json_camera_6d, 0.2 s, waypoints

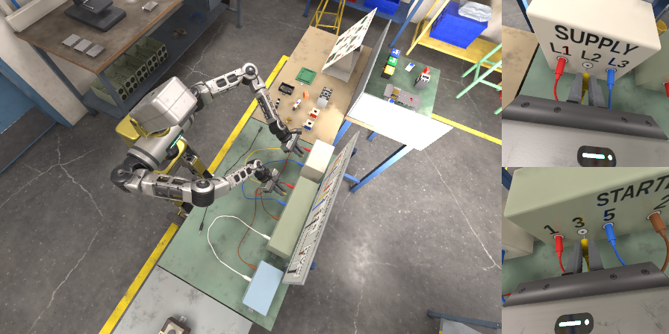R 155 123 1160, 67 60 44, -46 79 -40, 12. L 265 -71 1256, 67 61 43, -46 79 -41, 12. Base. Camera 1154, 5 -43 -90
{"right": {"position": [0.155, 0.123, 1.160], "rotation": [0.588, -0.068, -0.806, -0.457, 0.794, -0.401], "gripper": 0.012}, "left": {"position": [0.265, -0.071, 1.256], "rotation": [0.589, -0.073, -0.805, -0.457, 0.792, -0.405], "gripper": 0.012}, "base": [0.000, 0.000, 0.000]}

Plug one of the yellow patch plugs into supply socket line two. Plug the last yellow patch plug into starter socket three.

{"right": {"position": [0.161, 0.125, 1.160], "rotation": [0.590, -0.073, -0.804, -0.449, 0.798, -0.402], "gripper": 0.000}, "left": {"position": [0.270, -0.068, 1.255], "rotation": [0.586, -0.068, -0.807, -0.464, 0.788, -0.404], "gripper": 0.000}, "base": [0.000, 0.000, 0.000]}
